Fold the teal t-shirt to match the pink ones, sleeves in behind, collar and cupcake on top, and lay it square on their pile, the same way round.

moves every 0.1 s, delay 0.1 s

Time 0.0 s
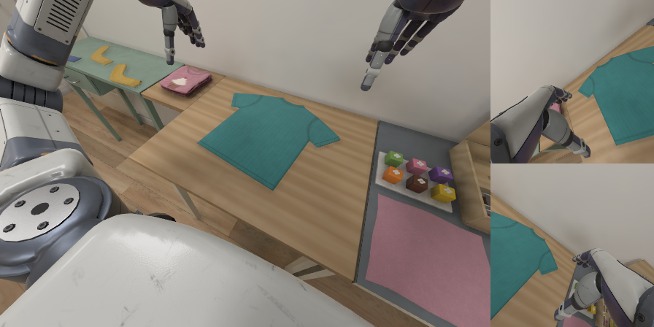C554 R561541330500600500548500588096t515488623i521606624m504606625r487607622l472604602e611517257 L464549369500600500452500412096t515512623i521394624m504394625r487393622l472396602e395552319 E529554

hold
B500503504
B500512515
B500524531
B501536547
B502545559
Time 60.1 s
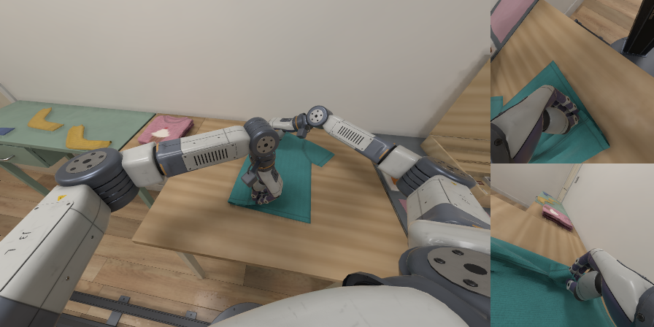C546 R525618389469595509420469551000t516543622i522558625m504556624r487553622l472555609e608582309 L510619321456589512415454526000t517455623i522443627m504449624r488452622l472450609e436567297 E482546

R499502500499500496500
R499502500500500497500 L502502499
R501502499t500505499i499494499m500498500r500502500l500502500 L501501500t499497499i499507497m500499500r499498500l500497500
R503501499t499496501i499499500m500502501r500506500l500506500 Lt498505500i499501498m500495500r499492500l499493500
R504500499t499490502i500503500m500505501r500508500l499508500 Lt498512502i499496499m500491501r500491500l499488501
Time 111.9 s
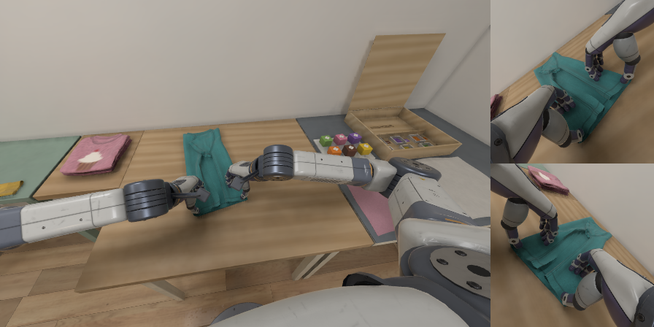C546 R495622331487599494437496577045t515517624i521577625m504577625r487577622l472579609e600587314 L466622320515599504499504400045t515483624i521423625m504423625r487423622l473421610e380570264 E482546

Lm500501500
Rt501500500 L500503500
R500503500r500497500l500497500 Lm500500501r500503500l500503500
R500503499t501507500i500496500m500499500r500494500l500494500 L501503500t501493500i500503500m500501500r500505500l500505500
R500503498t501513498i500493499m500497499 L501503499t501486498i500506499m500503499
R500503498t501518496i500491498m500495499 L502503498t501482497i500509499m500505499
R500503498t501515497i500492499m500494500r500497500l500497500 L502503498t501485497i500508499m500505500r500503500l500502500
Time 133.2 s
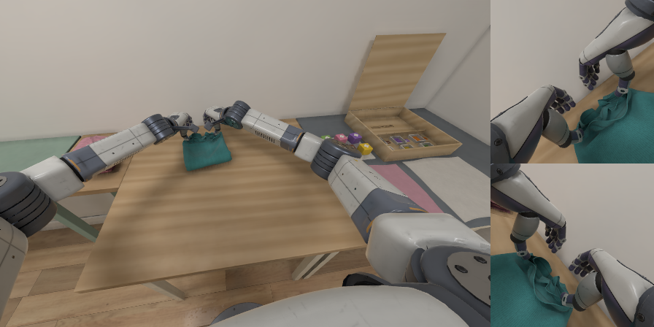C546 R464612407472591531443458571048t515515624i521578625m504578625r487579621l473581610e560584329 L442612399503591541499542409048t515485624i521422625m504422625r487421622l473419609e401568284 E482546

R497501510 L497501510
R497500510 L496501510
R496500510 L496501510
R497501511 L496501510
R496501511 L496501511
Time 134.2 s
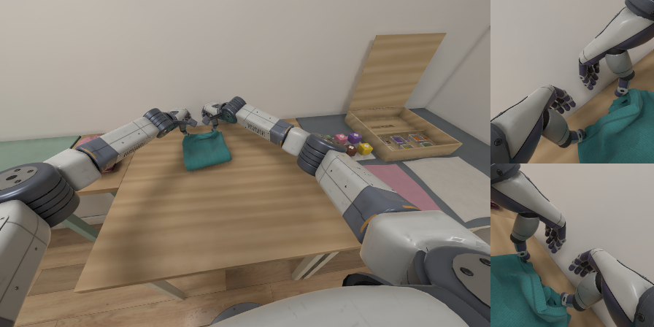C546 R461613416472591531443458571048t515515624i521578625m504578625r487579621l473581610e551581330 L439613408503591541499542409048t515485624i521422625m504422625r487421622l473419609e410568288 E482546

R500494500 L499493501
R500490500 L499490500
R500486500 L500487500e498490500
R500484500 L500484500e497488499
R500483500 L500484500e498490500
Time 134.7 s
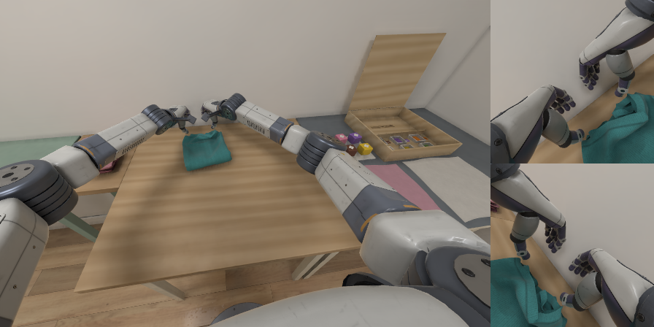C546 R461608416472591531443458571048t515515624i521578625m504578625r487579621l473581610e551579330 L438608408503591542499542409048t515485624i521422625m504422625r487421622l473419609e409565288 E482546

R501490500 L500490500e499494501
L500496500
hold
hold
hold
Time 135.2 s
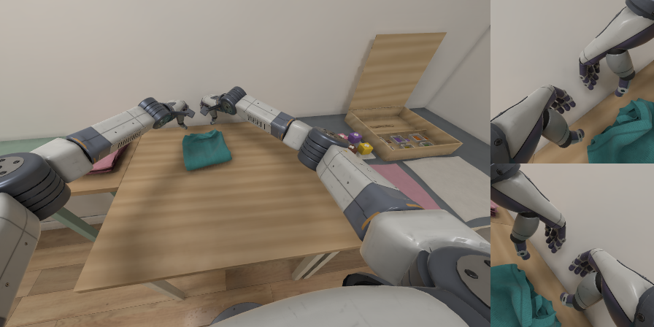C546 R461604416472591531443458571048t515515624i521578625m504579625r487579621l473581610e551577331 L438604408503591542499542409048t515485624i521422625m504422625r487421622l473419609e408562288 E482546

R501499492e508499500 L494497493
R502498484 L489494486
R503497479 L485492481
R502498479 L486492480
R502499481 L485493481
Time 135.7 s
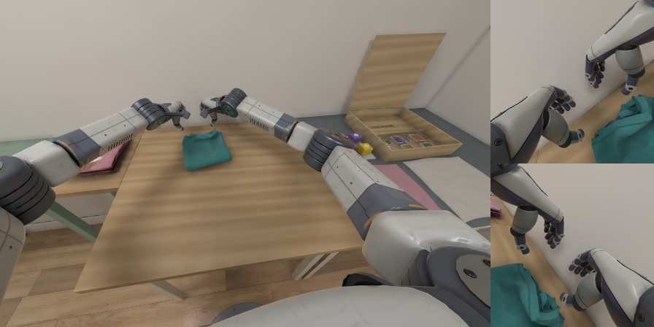C546 R462604410472591531443458571048t515515624i521578625m504579625r487579621l473581610e557579330 L434602403503591542499542409048t515485624i521422625m504422625r487421622l473419609e399561283 E482546

R502500483 L486494482
R502499484 L487495482
R502500485 L489495483
R502500486 L489496483498501500500
R502500487500499499500 L489497483497502499500
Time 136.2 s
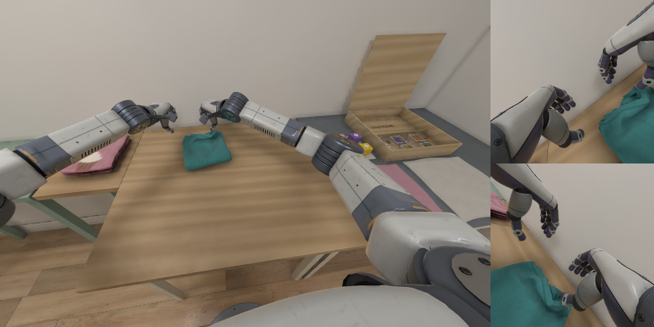C546 R463603401472591531443458570048t515515624i521578625m504579625r487579621l473581610e562582329 L427599393503591541499541409048t515485624i521422625m504422625r487421622l473419609e390560276 E482546

R502500488 L489497482496502499500
R501501489 L490497481496502499500
R500503489 L490496481496502500500
R500505490 L490497481496502499500e486490485
R499507491 L490497481496502499500
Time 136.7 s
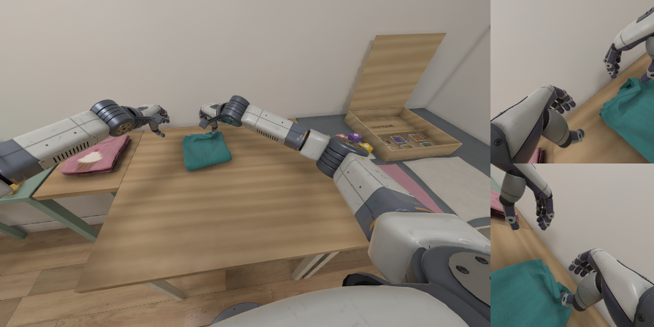C546 R464604396472591531442458570048t515515624i521578625m504579625r487579621l473581610e565584328 L423598385505593536496536407048t515485624i521422625m504422625r487421622l473419609e383557269 E482546

R499509492 L489497481497501499500
R499510494 L490497480496501500500
R499509497 L490498480496502499500
R498508500e499500500 L491497480496502499500
R498508502 L490497480497502499500
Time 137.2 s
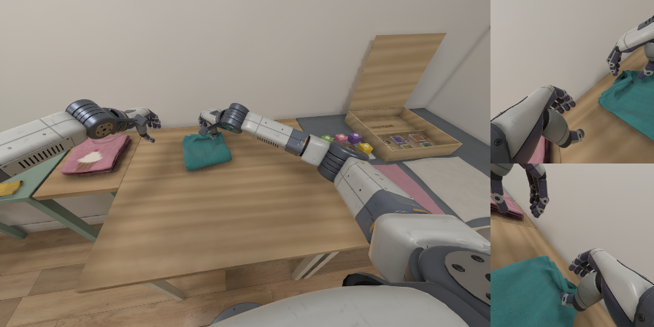C546 R463608393472591531442458570048t515515624i521578625m504579625r487579621l473581610e566586327 L418597375508595530494531405048t515485624i521422625m504422625r487421622l473419609e377554261 E482546

R498508504 L490497480496502500500
R498507506 L491498480496502499500
R498506507 L491498480496502499500
R498503507 L491498480496502499500
R498502507 L491497480496502500500
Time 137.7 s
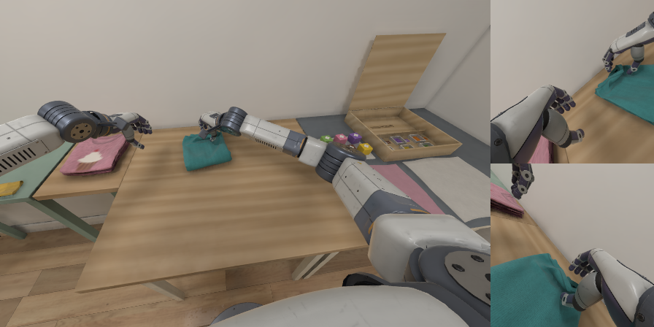C546 R462612396472591531442459570048t515515624i521578625m504579625r487579621l473581610e564586327 L413596364509597524492525404048t515485624i521422625m504422625r487421622l473419609e372553253 E482546

R497501508 L492497481496502500500
R498501509 L492498482497502499500
R498501510 L492499482496502499500
R498501510 L492499482496501499500e494494485
R497501509 L492498483496501499500e495495487
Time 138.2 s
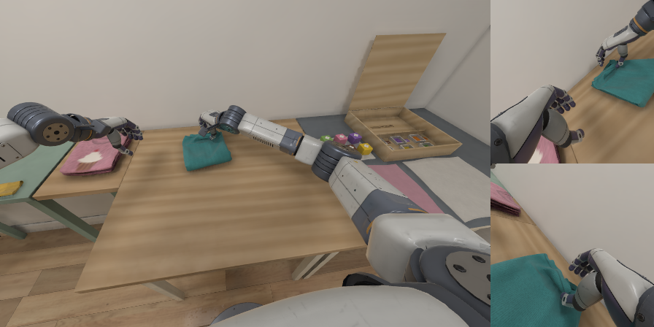C546 R461612400472591531442459570048t515515624i521578625m504579625r487579621l473581610e561585328 L410595355511598518489519402048t515485624i521422625m504422625r487421622l473419609e369551245 E482546

R497500509 L493498484496502499500e495498487
R497501510 L493499484496502499500e496499489
R497501509 L494499485497502500500
R497501509 L494499486497502500500
R498499509 L495498488496502499500
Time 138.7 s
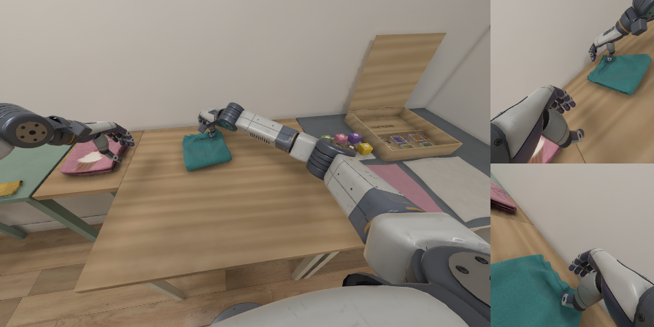C546 R460613405472591531442459570048t515515624i521578625m504579625r487579621l473581610e557584329 L406594347512599512486514402048t515485624i521422625m504422625r487421622l473419609e367550239 E482546

R498500510 L495498488496502499500
R498501510 L495499489496502499500
R497501510 L496499490496502500500
R497501510 L496500492496501499500
R497501510 L497499493497501499500
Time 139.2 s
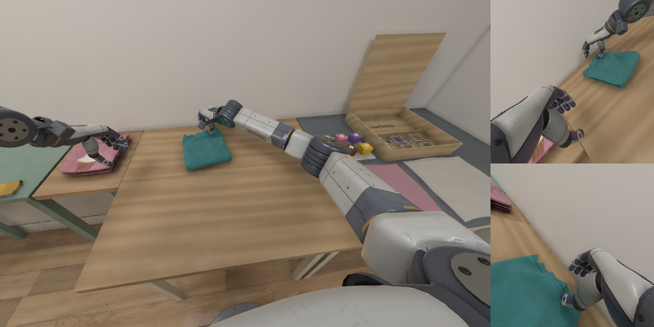C546 R458613410472591531442459570048t515515624i521578625m504579625r487579621l473581610e553582330 L404593341514599505483507402048t515485624i521422625m504422625r487421622l473419609e366550237 E482546

R497501511 L497500494497502499500
R497501512 L498500495496502500500
R497501512 L498500497496502500500
R497501512 L499500499496502499500
R498501509 L499500499
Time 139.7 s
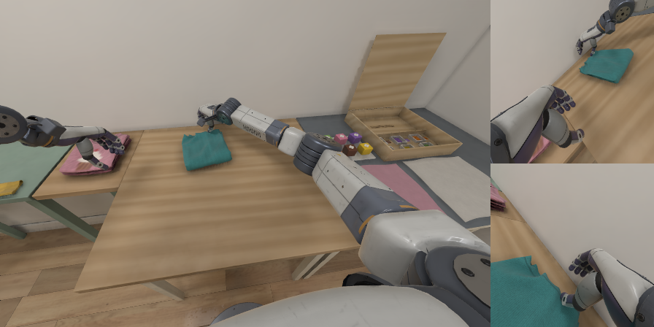C546 R457613415472591530442459570048t515515624i521578625m504579625r487579621l473581610e546580330 L403593338515599499481502402048t515485624i521422625m504422625r487421622l473419609e366550237 E482546

R498500506
R499497503
R499494501
R500490499
R501486499e504491503
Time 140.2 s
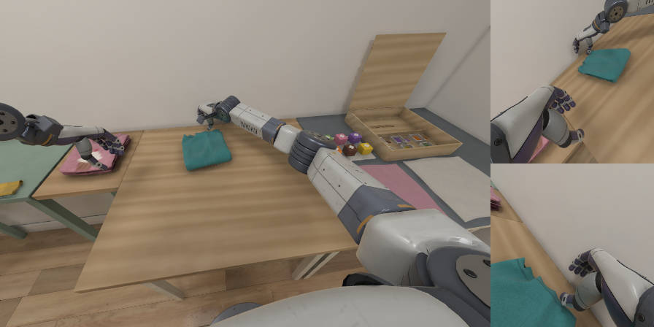C546 R456612417472591531442459570048t515515624i521578625m504579625r487579621l473581610e545579330 L403593338516599497480500402048t515485624i521422625m504422625r487421622l473419609e366550237 E482546

R501482499
R501482498
R501489498
R500495500
hold
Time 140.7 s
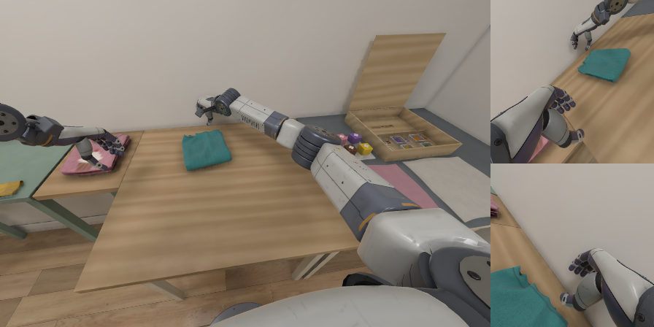C546 R456605417472591531442458570048t515515624i521578625m504579625r487579621l473581610e546575331 L403593338516599497480500402048t515485624i521422625m504422625r487421622l473419609e366550237 E482546

hold
hold
R501499495499502500500i500501500l500501500
R501498491498504500500t500499500i500502500m500501500r500501500l500502500
R501497488498506500500
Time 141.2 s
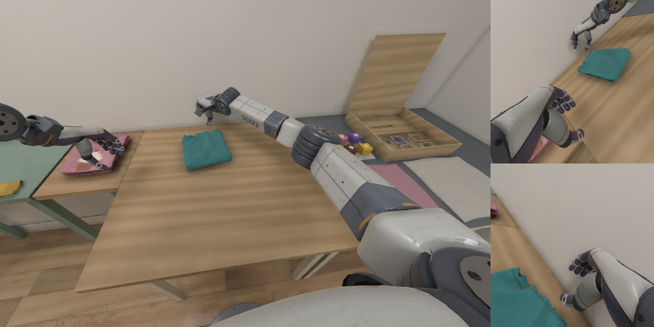C546 R457605415473591530443459571048t515515624i521578625m504579625r487579621l473581610e548576331 L403593338516599497480500402048t515485624i521422625m504422625r487421622l473419609e366550237 E482546

R501496487498506500500t500498500i500502500m500502500r500502500
R502496486498507500500l500501500
R503496486498508500500t500498500i500502500m500502500r500502500l500502500
R502496484497509500500
R502496484497509500500t500498500i500502500m500502500r500502500l500502500
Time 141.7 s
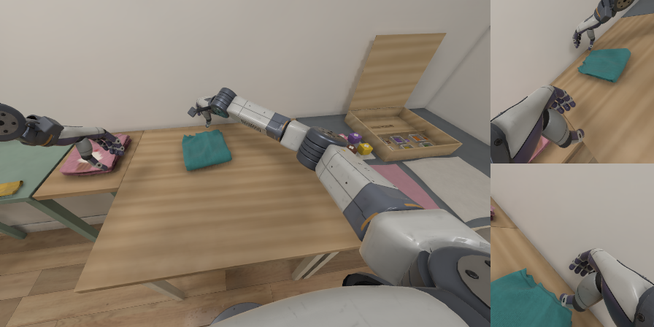C546 R458603409476592531452461579053t515513624i521581625m504581625r487581621l473584610e551578331 L403593338516599497480500402048t515485624i521422625m504422625r487421622l473419609e366550237 E482546

R501496483497509500500t500498500
R502497484497510500500t500497500i500502500m500503500r500503500l500502500
R501498485497510500500e499499500
R501499486496511500500t500497500i500503500m500503500r500503500l500502500
R501499487496512499500
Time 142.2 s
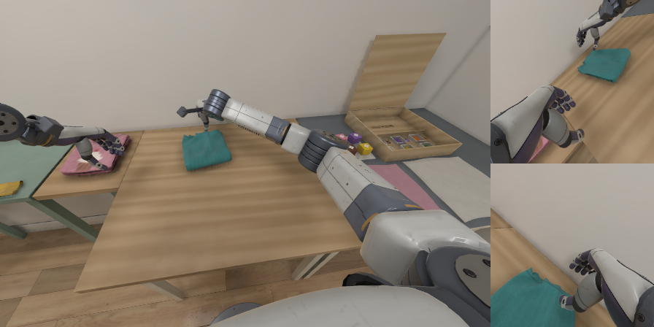C546 R459602401481594530467465588059t515510624i521584625m504584625r487585621l472587609e551578331 L403593338516599497480500402048t515485624i521422625m504422625r487421622l473419609e366550237 E482546

R501499489495514499500t500497500i500503500m500503500r500503500l500502500
R500500489495515500500
R500500490495516500500t500497500i500503500m500503500r500503500l500502499
R500501490495516500500
R500501490495517499500t500497500i500503500m500503500r500503500l500503499
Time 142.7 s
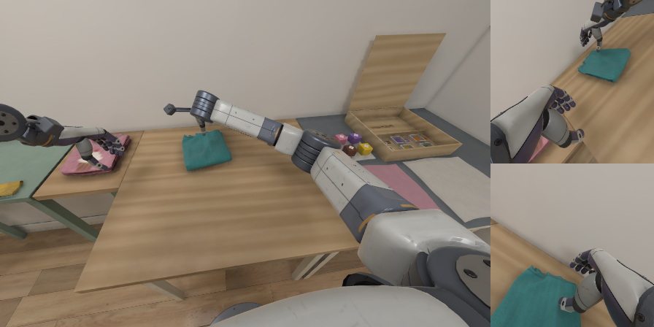C546 R459602395488596526490473596067t515506624i521588625m504588625r487589621l473588609e544578330 L403593338516599497480500402048t515485624i521422625m504422625r487421622l473419609e366550237 E482546

R500502490495517499500r500502500
R500502491495516500500t500497500i500503500m500503500r500503500l499506498
R500502492495516500500e481494498
R500502492495516500500t500497500i500503500m500502500r500503500l500503499
R499503493495516499500
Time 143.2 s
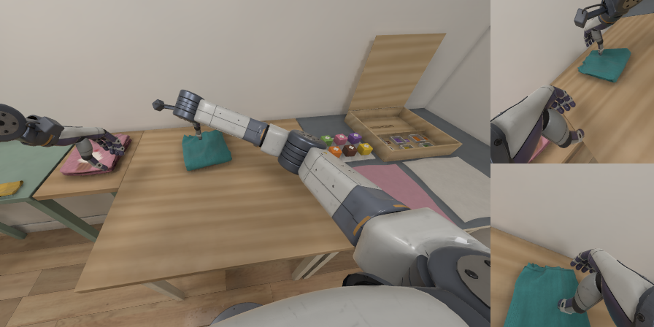C546 R460603391494598520517481597074t515503624i522592625m504592625r487592621l472594608e535577329 L403593338516599497480500402048t515485624i521422625m504422625r487421622l473419609e366550237 E482546

R500504493495516499500t500497500i499502500m500503500r500502500l500502499
R499504494495516500500
R500504494495515500500t500497500i500502500m500503500r500502500l500502499
R499505495495514500500i500502500
R499505496496514500500t500498500i500503500m500502500r500503500l500504498
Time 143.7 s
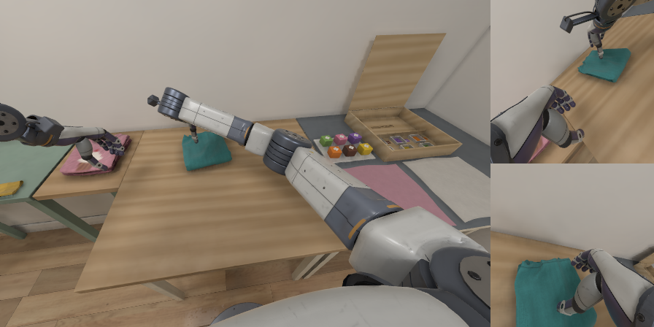C546 R460605387499599512543489590081t515498624i521595625m504595625r487595621l473594607e525575326 L403593338516599497480500402048t515485624i521422625m504422625r487421622l473419609e366550237 E482546

R499505497496514500500i500502500e482490495
R499505497496513500500t500498500i500502500m500502500r500502500l499504498e483487496
R500505498496512500500e486484497
R500506498496511500500t500498500i500501500m500502500r500502500l499504498e485486496
R500505499497510500500e484488495
